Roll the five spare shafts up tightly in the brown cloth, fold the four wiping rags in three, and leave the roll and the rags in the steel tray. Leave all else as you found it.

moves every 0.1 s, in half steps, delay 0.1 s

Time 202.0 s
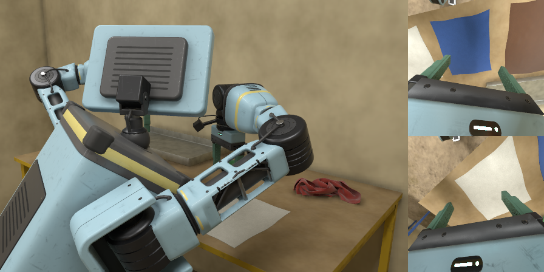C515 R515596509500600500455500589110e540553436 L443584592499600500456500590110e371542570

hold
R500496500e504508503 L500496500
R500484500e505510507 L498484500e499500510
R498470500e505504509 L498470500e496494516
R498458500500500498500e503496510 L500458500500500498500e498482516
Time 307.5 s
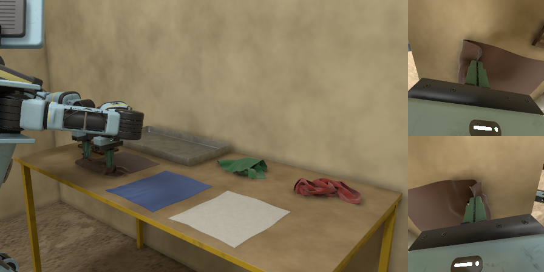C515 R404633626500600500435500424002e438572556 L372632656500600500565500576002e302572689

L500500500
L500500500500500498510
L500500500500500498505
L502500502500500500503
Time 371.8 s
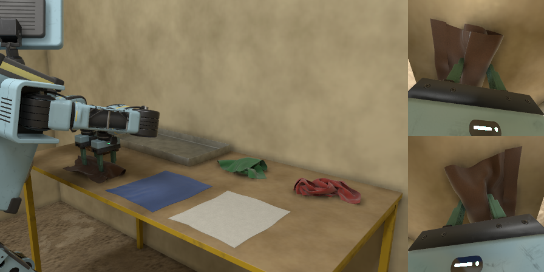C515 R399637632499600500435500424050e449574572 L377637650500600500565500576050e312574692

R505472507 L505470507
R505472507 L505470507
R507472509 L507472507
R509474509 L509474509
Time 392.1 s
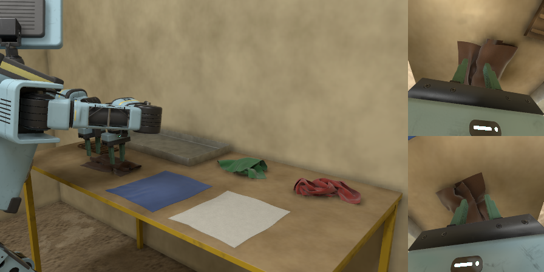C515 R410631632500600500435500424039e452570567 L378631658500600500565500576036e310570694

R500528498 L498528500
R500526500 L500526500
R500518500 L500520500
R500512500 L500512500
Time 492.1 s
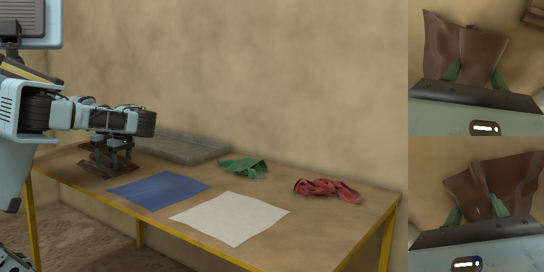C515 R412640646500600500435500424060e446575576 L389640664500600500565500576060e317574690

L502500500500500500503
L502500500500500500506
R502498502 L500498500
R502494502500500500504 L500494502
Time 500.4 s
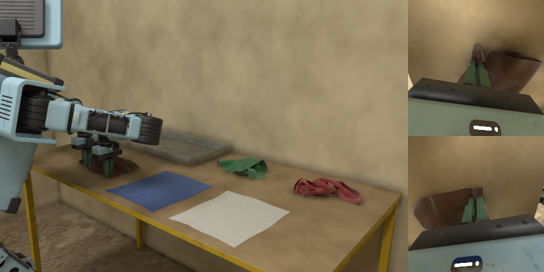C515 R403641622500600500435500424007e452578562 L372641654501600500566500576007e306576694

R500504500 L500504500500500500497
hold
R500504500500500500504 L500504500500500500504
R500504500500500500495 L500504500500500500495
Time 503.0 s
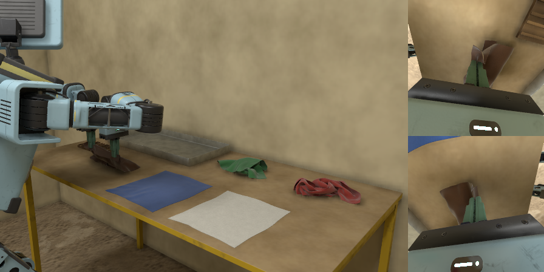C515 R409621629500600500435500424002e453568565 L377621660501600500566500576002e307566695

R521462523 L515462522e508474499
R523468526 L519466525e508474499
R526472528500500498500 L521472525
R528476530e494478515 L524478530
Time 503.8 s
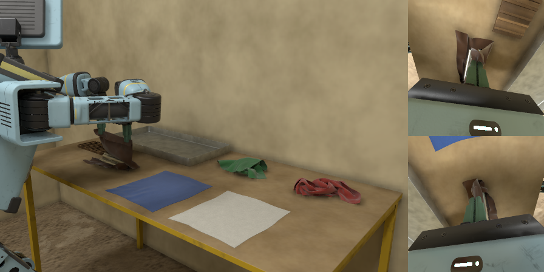C515 R420609642500600500435500424002e451560570 L386609672500600500565500576002e312559694

R531486535 L525484534
R528486530 L522486531
R524488528 L520490527
R519492519 L515492518
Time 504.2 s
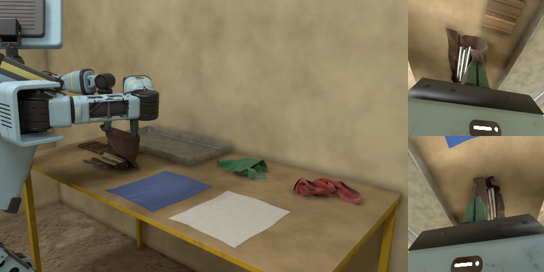C515 R426606649500600500435500424002e449559574 L391606679500600500566500575002e315557693

R512496512 L508494511
R505498505 L503498507
hold
L500500500
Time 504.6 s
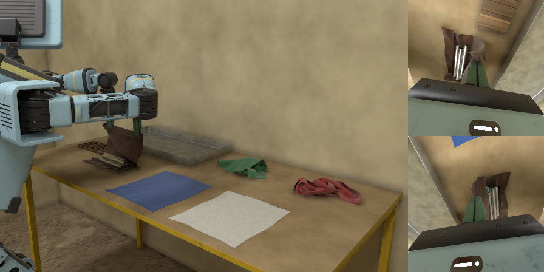C515 R429605652500600500435500424002e448558576 L393605681501600500565500576002e317557692

hold
hold
hold
hold
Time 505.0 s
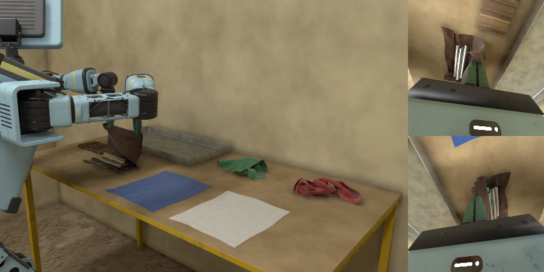C515 R429605651500600500435500424002e448558576 L393605681501600500566500576002e317557692

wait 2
R500506500 L498506502
R500514500 L498514500
R498526498 L498526500
R498534498 L498536500
R502540500e500512500 L500540500
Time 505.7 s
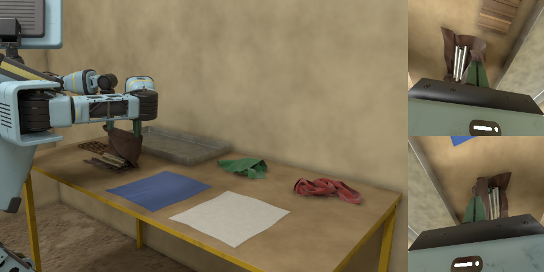C515 R428608651500600500435500424002e448560576 L393608681501600500566500576002e317558692

R503540505 L503538505
R510534512 L510534512
R517528519 L515530520e513506494
R523524524 L521526525
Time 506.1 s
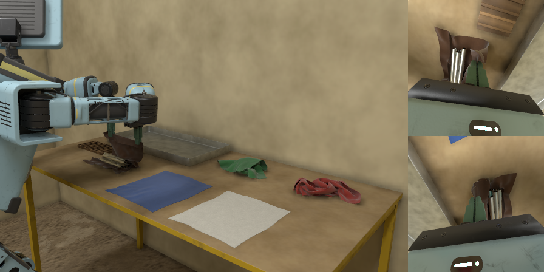C515 R429616653500600500435500424002e448563577 L394616682500600500566500576002e317563691

R523524526 L522524528
R523526526 L522526528
R525528526 L520528527
R523530524 L519530525
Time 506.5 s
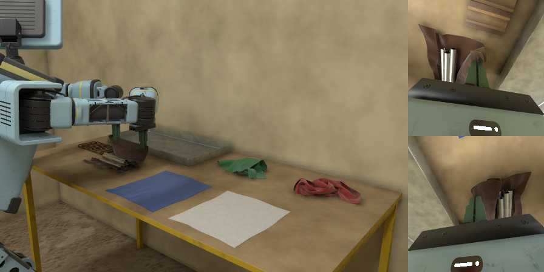C515 R434622658500600500435500424002e445565581 L399622687500600500566500576002e322564689

R521532521 L519532523
R517536519 L515536518
R514538516 L512538516
R512538512 L510538514
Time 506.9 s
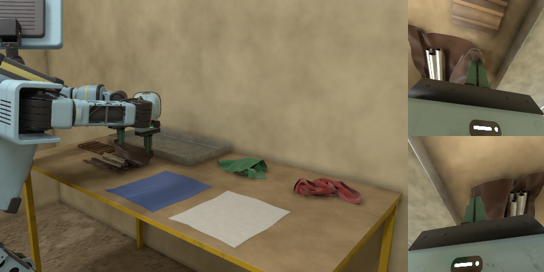C515 R438629663500600500435500424002e441569585 L403629692500600499566500576002e326568686

R511536510 L508536511
R509526507 L507528509
R505518505 L505518507
hold
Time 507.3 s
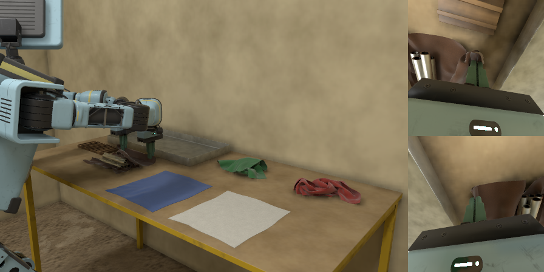C515 R440636665500600500435500424002e438572588 L405636694500600500566500576002e329572684

hold
hold
R502500500
hold
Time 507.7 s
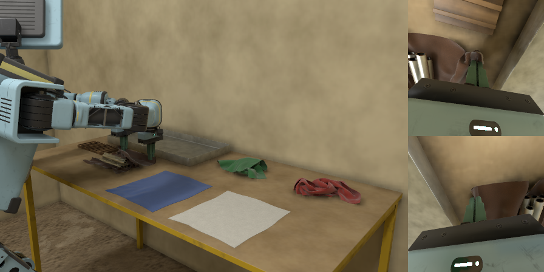C515 R440637665500600500435500424002e438573588 L405637695501600500566500576002e329572683

hold
R500500498498500500510 L498500502500500500510
R500500498498500500505 L498500502500500500505
R500500500500500500510 L500502500500500500510
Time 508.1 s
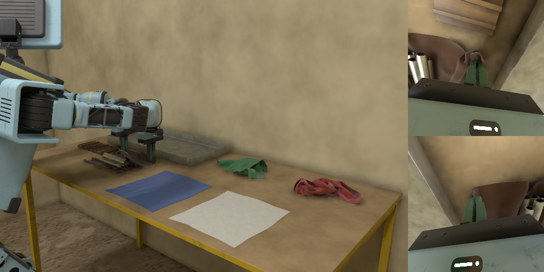C515 R440637665500600500435500424008e437573588 L405637695501600500565500576011e329572683

hold
R500500500
L500498500
hold
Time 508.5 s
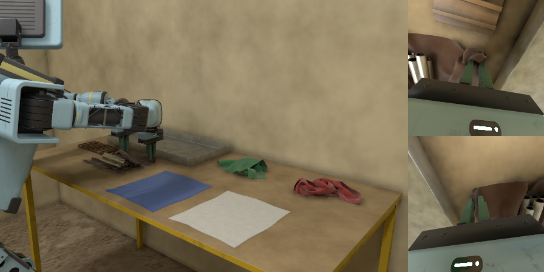C515 R440637665500600500435500424014e438573588 L405637695501600500566500576014e329572683

hold
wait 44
R500500500500500500513 L500500500500500500513
hold
hold
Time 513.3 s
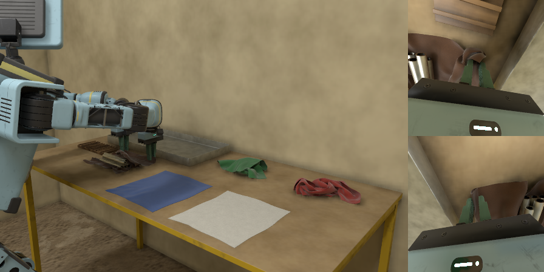C515 R440637665500600500435500424017e438573588 L405637695501600500566500576022e329572683

hold
R500498500500500500511 L500500500500500500511
R500496500 L500496500
R500490500500500500504 L498490500500500500504
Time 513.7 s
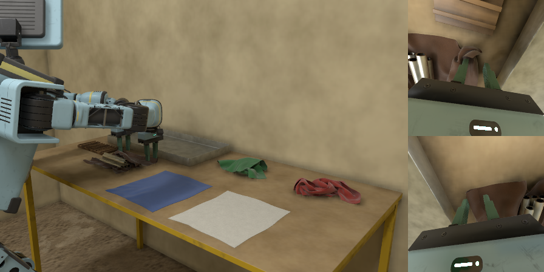C515 R440637665500600500435500424038e438573588 L405637695501600500566500576038e329572683

R498482498 L498480498
R497472495 L496472497
R495464495e511476496 L494464497e495476509
R495460495 L494460497
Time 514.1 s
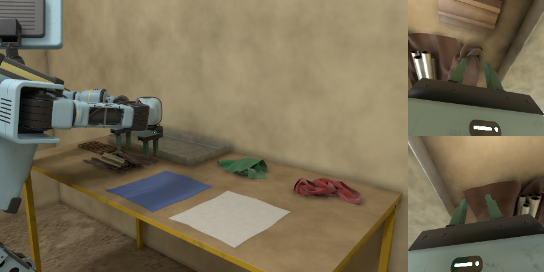C515 R440633665500600500435500424042e439571587 L405633694501600500566500575042e328571684

R495462493501494496500 L493462495502504500500
R491470491501490494500 L489470492504510499500
R490476488503484492500 L485476490508518497500
R486484484505476491500 L484484488510524497500
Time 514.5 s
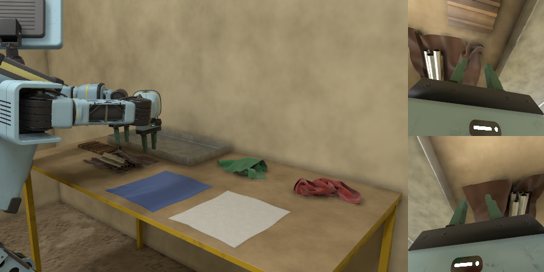C515 R439625663502600501438502422042e441566585 L403625693501600502568498573042e326566687

R486490482506472489500 L482490487513528496500
R485494482506470487500 L482494485515530494500
R485494482508468487500 L480494487517530496500
R485494482508468487500 L480494485515532496500
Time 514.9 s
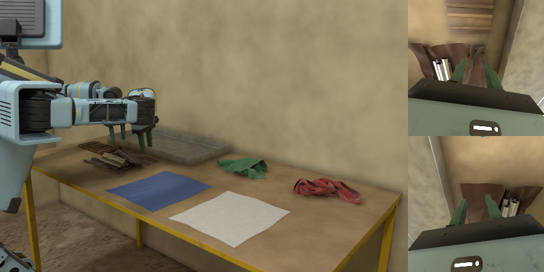C515 R436623660510599506455510411042e445565580 L399623691506599511581489558042e319564691

R485494482506470487500e516486476 L482494485515532494500e472486514
R482494483506470485500 L482494485515530494500
R482492483506468485500 L480492485515530496500
R483494481506468487500 L480494485515532496500
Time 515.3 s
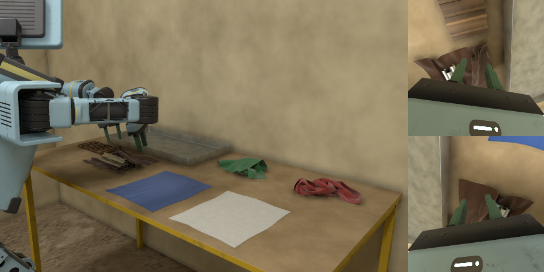C515 R432621656518597515478519404042e449563575 L395621687513597520591480536042e313562694

R485494482506470487500 L482494485515532496500
R483496481506470487500 L480496483517530496500
R479498479504470484500 L479498479518530499500
R477502476503472482500 L477502476518528499500
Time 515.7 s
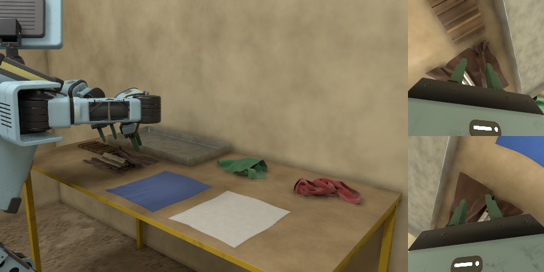C515 R429620652524594525504525403042e452562569 L391620684522594527596475511042e307560696

R473504474503472480500 L476504472520528501500
R472506472501472478500 L474508470522526503500
R470508471500474476500 L474508468522526503500
R470508473499474478500e497490508 L472508468522526503500e504490499
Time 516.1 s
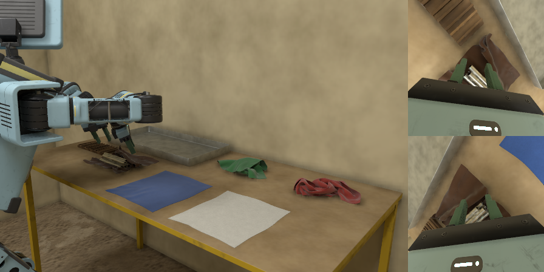C515 R423621646531589533528524407042e453561567 L385621678528589536596476487042e304560696

R470508473499474478500 L472508468524526503500
R470508471501474478500 L475506466524526503500
R468508471499474478500 L475508466523528505500
R470508471500474476500 L474508468523526505500
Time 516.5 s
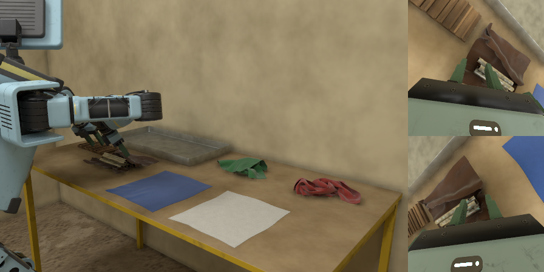C515 R417623640539583540549518415042e452560568 L379623671534583545592482464042e305558696

R470508471500474476500 L473508466524526503500
R470508473499474478500 L475508466522526503500
R471506476499476480500 L478508471520524503500
R475506478500480484500 L481506475518520503500
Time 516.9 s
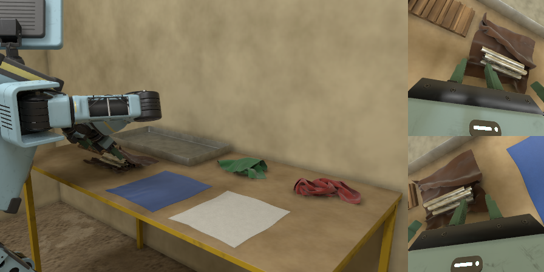C515 R410624634545575548567507426042e451560572 L374624664541575551583492444042e309559695

R484504486500486488500 L486504482512514502500
R489502490499492492500 L492502487508508501500
R495502495501496496500
hold
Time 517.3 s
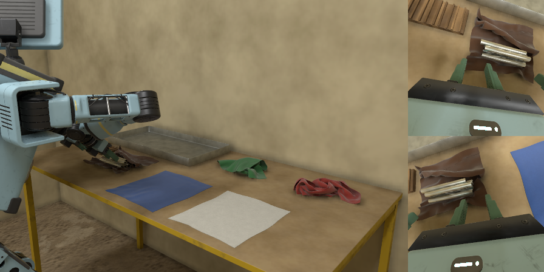C515 R407625631546571553575500434042e449560575 L371625660546571553576499435042e312559694

hold
hold
R504504503500508500500 L502506502
R506512503500516500500 L503514505500498500500
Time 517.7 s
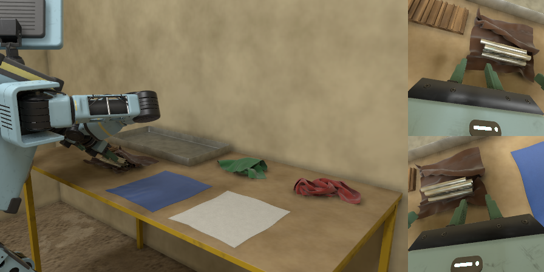C515 R406625630547571554575500434042e449561575 L371625659546571554576500435042e312559694

R508520503500524500500 L505522505500494500500
R510524503500528500500 L507526507500492500500
R512528504500532500500e478528527 L509528507500492500500
R510528503500532500500 L509528507500494500500
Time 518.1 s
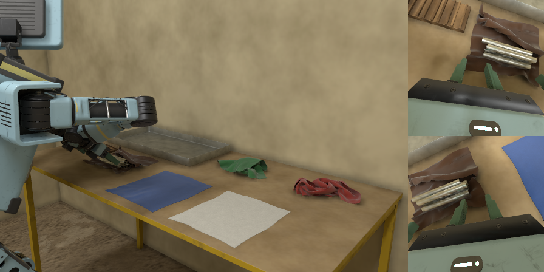C515 R408630631555571544562500422042e446566578 L372630661544570556579500438042e313562693

R508524503500528500500 L507526507500494500500
R506522503500522500500 L505522505
R506520503 L504518503500498500500
R504518501 L502516502
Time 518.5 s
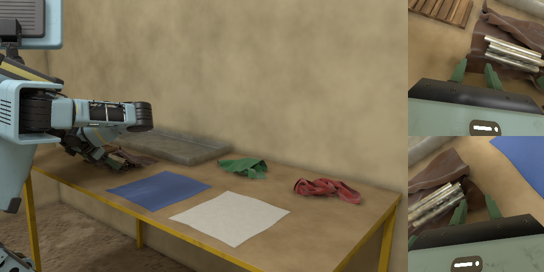C515 R410635632563571533546500411042e443571583 L374635662542570557581500441042e315566692

R502516500 L502514500
R500514500500500500500 L502514500
R500512502 L500512500
R500510500 L500510500
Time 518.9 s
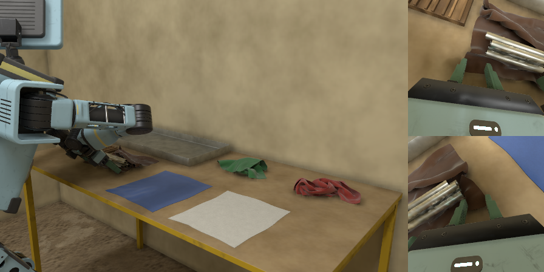C515 R410638632563570533546500411042e442574583 L374638662542571557581500441042e315568692

R500506500 L500506500
R500506500 L498506500
hold
hold
hold
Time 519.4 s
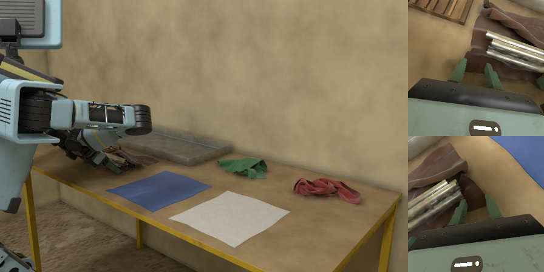C515 R410639632563570533546500411042e442574583 L374639662542570558581500441042e316569692

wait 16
R500506500500500502497 L500506500498500502497
hold
hold
hold
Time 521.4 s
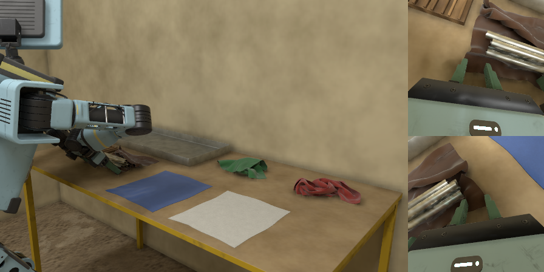C515 R410639632563570533546500411039e442574583 L374639662542570558581500441039e316569691

R500506500500500502493 L500506500500500502494
hold
hold
hold
R500506500498500502497 L500506500498500502496
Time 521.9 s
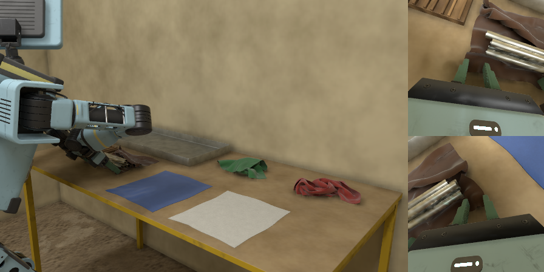C515 R410639632563570533546500411033e442574583 L374639662542570558581500441033e316569691

hold
L500506500
R500506500500500502494 L500506500498500500494
hold
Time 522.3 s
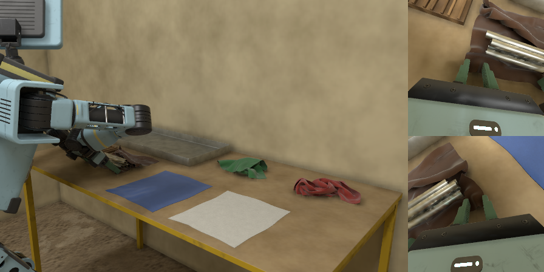C515 R410639632563570532546500411030e441574583 L374639662542570558581500441029e316569691

L500506500
R500506500500500502496 L500506500500500502496
hold
L500506500
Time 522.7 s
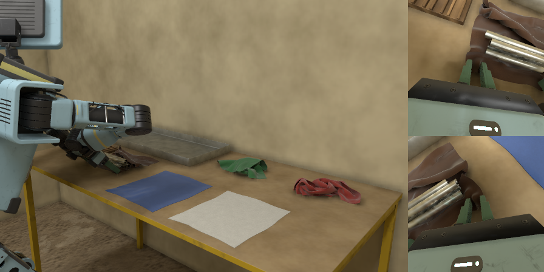C515 R410639632563570532545500411020e441574583 L374639662542570558581500441020e316569691

R500506500500500500494 L500506500498500502495
hold
L500506500
R502506500498500502496 L500506500500500500495
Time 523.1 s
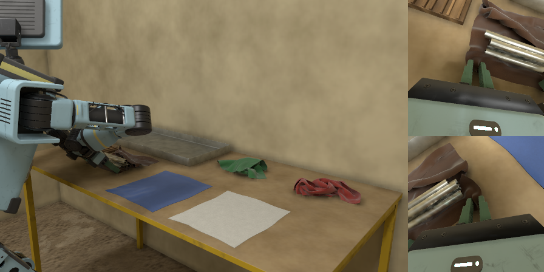C515 R410639632564570533545500411014e441575583 L375639662542570558581500441015e316569691

hold
L500506500498500502500
hold
R502506500500500502497 L500506500498500502496
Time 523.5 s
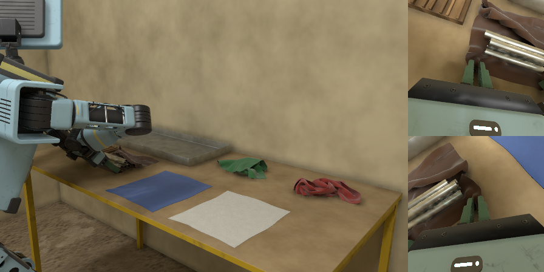C515 R410639632564570532545500411011e441574583 L375639662542570558581500441012e316570691

R502506500500500502497
hold
hold
R500506500498500500497 L500506500
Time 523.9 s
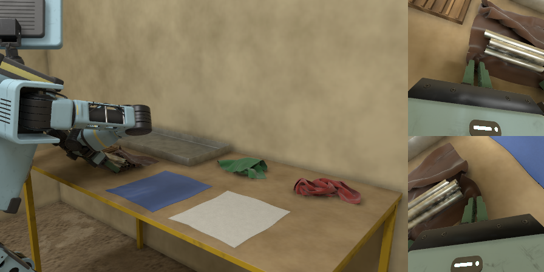C515 R410639632563570532545500411006e441574583 L375639662542570557581500441010e316569691

hold
R500506500500498502504
hold
hold
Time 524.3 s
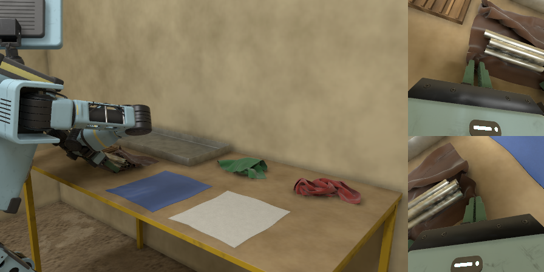C515 R410639632563570533546500411003e441574583 L375639661542570557581500441010e317570691

L500506500
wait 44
R502506500498500502495 L500506500500500502495
hold
L502506500500500500495
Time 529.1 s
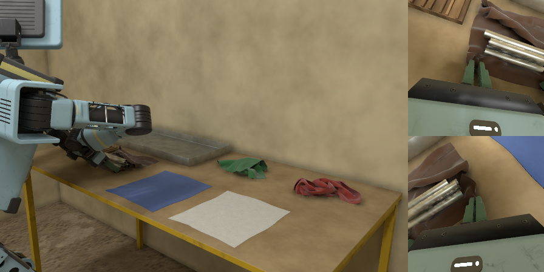C515 R410639632563570533546500411002e442574583 L375639661542570558581500441009e317570691

L502506500498500500495
L500506500
hold
hold
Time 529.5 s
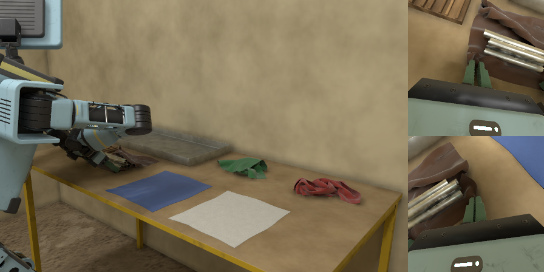C515 R410639632563570533546500411002e442574583 L375639661542570558581500441009e317570691

R500506498500500500500
hold
hold
hold
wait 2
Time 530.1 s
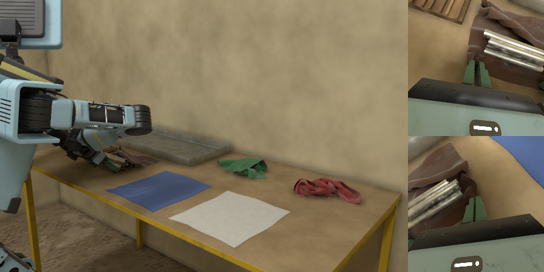C515 R410639632563570533546500411002e441574583 L375639661542570558581500441009e317570691

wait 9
R500504498 L500504500
R500502498 L498502500
R500498498 L498500498
R499496496 L496496497e504490501
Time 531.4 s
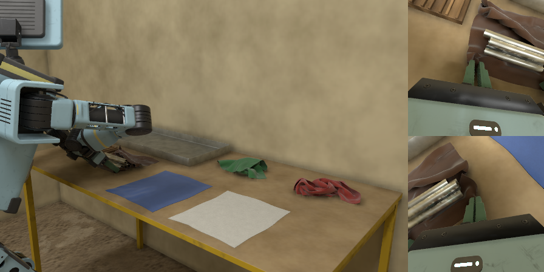C515 R410639632563570533546500411002e442574583 L375639661542570557581500441009e317570691

R497492493498498502500 L495492495498500502500
R495492493497494504500 L493492493497502504500
R493492493495490505500 L491494493495502505500
R491496491493486507500 L491496491493502505500
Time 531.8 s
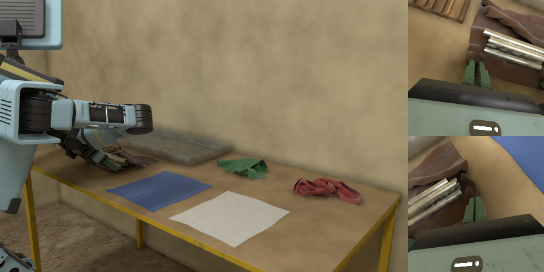C515 R409638631561572533549500413002e443573582 L374637660541572556580500441009e317568691

R492498489493482509500 L489498490491504507500
R490500486492480511500 L488498488489504508500
R490500484492480511500 L488498488489504508500
R490498484490482511500 L487498490491504509500
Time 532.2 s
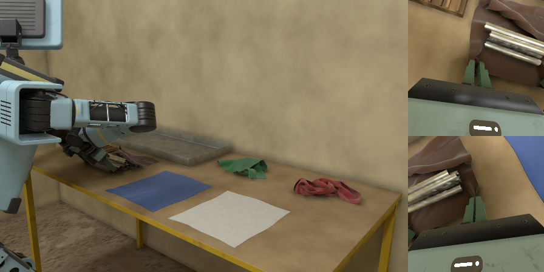C515 R407637629551578537560499420002e446570578 L371637658539578549579500439009e315566692

R490498486490482511500 L487500490491504509500
R490498486490480511500 L487500490488504510500
R492500485493482509500 L487500490491504509500
R494500487493486507500 L489500492493504507500
